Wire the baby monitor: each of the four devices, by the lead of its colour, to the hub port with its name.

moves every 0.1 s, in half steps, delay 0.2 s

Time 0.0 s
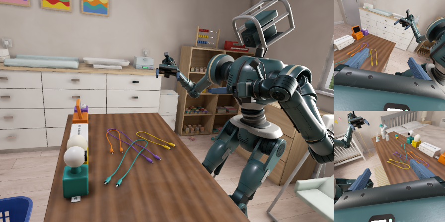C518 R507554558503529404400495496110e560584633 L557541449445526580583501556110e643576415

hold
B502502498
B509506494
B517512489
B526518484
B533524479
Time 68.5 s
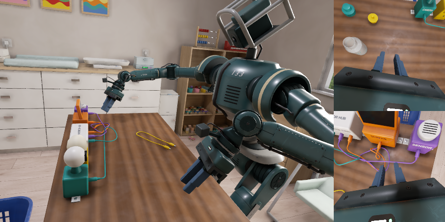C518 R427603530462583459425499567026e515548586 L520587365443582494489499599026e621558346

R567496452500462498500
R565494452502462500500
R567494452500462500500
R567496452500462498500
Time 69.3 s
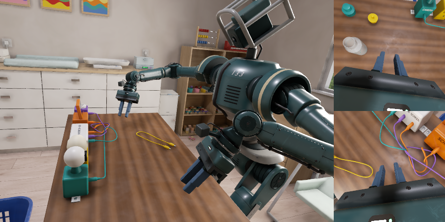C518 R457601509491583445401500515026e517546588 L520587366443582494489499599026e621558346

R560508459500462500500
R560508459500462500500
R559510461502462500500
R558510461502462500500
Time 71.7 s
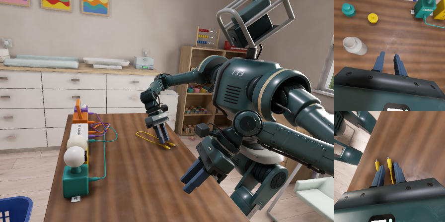C518 R512614472545583467441500419026e500562564 L520587365443582494489499599026e621558347

R502512500
R500506500
hold
hold
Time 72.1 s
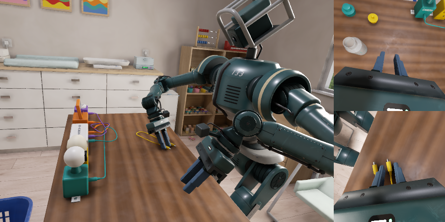C518 R514618471545583467441500420026e500564563 L520587366443582494489499599026e621558347

R500504500500500500474
hold
hold
hold
hold
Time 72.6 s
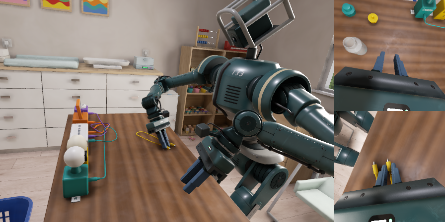C518 R514618471545583467441500420012e500564563 L520587366443582494489499599026e621558347

hold
R500498500500504500500
R500488498500508500500
R496472497500514500500
R492458497500522500500
R485458494500528500500
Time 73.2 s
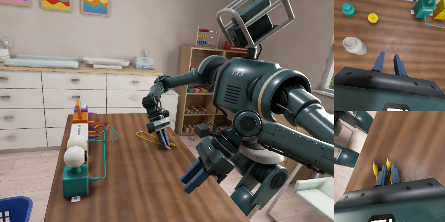C518 R514617471544583466438500421011e501564564 L520587365443582494489499599026e621558347

R471468490500532500500
R464480485500536500500
R460488485500538500500
R455492486500538500500
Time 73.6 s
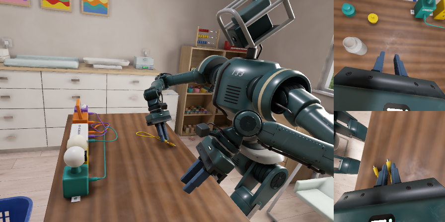C518 R510609470536583458424500435011e501560567 L520587365443582494489499599026e621558347

R453494486500536500500
R453494486500536502500
R455494486500538502500
R455492486500538500500
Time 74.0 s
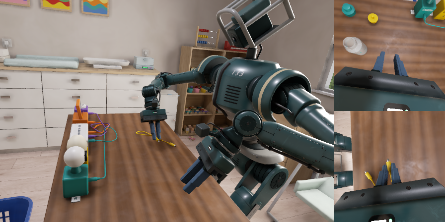C518 R501607466523583450409501459011e501560568 L520587365443582494489499599026e621558347

R455492486500538500500
R455494488500538500500e493494493
R455494488500538500500
R455496488500538500500
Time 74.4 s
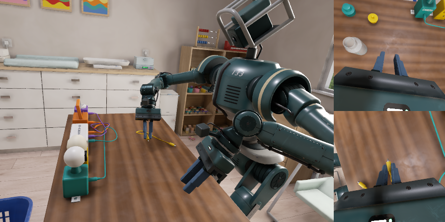C518 R491606463508584446401501487011e500560567 L520587365443582494489499599026e621558347

R455498488500538502500
R455500490500536502500
R457502490500536500500
R457504490500538500500
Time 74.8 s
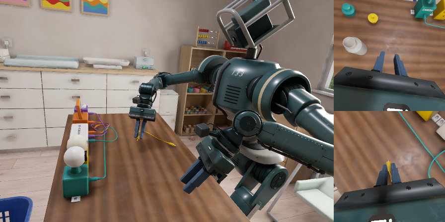C518 R481605461493584446401501515011e499559564 L520587365443582494489499599026e621558347

R457506490500538500500
R457506490500538500500
R457504490500538502500
R457504492500538502500
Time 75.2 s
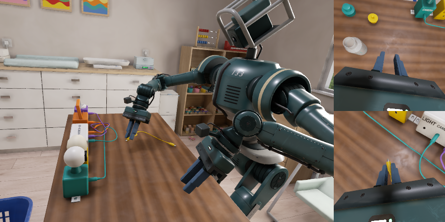C518 R471606458478584451409501542011e497561559 L520587365443582494489499599026e621558346

R457506492500538500500
R459506493500538500500
R459506493500538500500
R459506493500536500500
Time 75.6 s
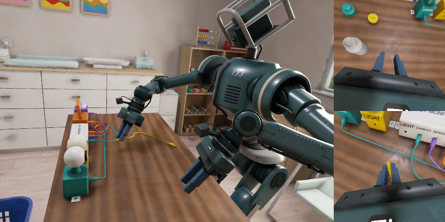C518 R461607456465585459425501566011e495564552 L520587366443582494489499599026e621558346

R459506493500536500500
R459510491500534500500
R459516491500532500500
R465518491500526502500
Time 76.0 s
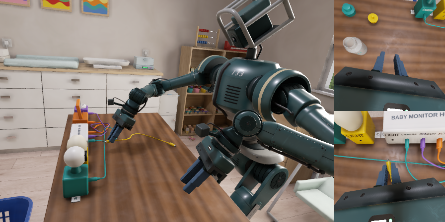C518 R452609455456585471447501585011e493566543 L520587365443582494489499599026e621558346

R474516495500516502500
R486512496500508500500
hold
R500500500
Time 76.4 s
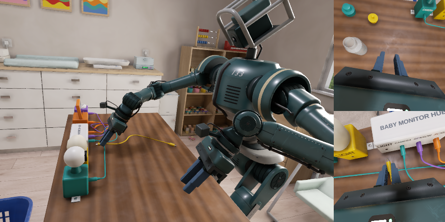C518 R444613453451585480464500593011e492568535 L520587365443582494489499599026e621558346

hold
hold
R492500497
R485500494
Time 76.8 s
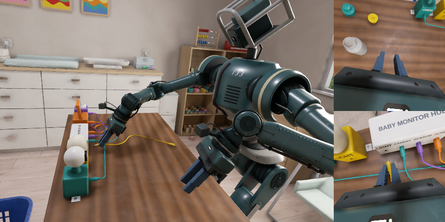C518 R444613453451585481465501594011e492568535 L520587365443582494489499599026e621558347

R479498491
R475498491
R475500493
R479500493
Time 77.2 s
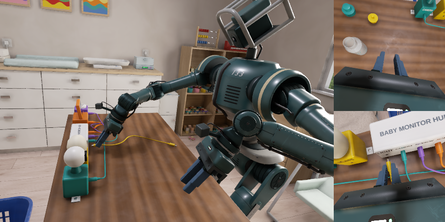C518 R440613451451585481465500594011e492568533 L520587365443582494489499599026e621558347

R481498493
R477496493
R475496493
R473496492
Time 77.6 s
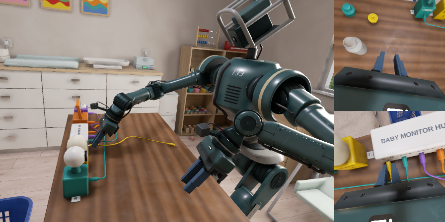C518 R437613450452586482465500594011e491567530 L520587366442582494489499599026e621558347

R479496493
hold
hold
R486496496
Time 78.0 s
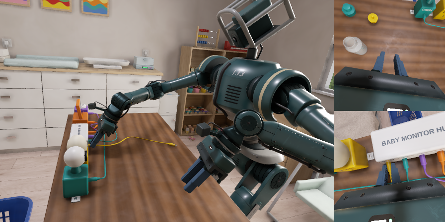C518 R436614450453586482465500594011e491566528 L520587366442582494489499599026e621558347

R494498499
R498498500
R502500500
hold
hold
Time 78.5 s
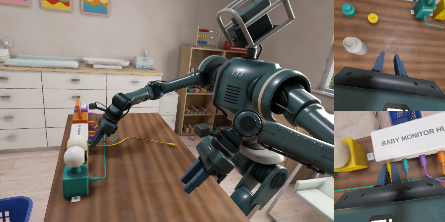C518 R436614450451585482465500594011e491566529 L520587365443582494489499599026e621558346

hold
hold
R502498500500500500515
hold
hold
